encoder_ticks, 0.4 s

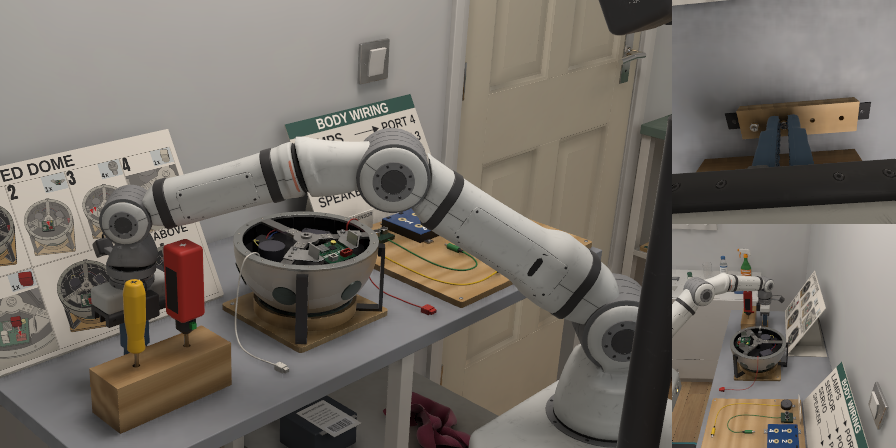R joints -45 51 57 0 72 -134, 553 496 29, 0 0 -100, -1 -100 0, 8. Torso joints 387. Base. Camera -587 1224 795, 65 -65 -38, -70 -72 3
1534,2628,2696,2047,2866,519,8,387,0,0,2048

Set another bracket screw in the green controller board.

1537,2616,2658,2047,2916,515,0,388,0,0,2048
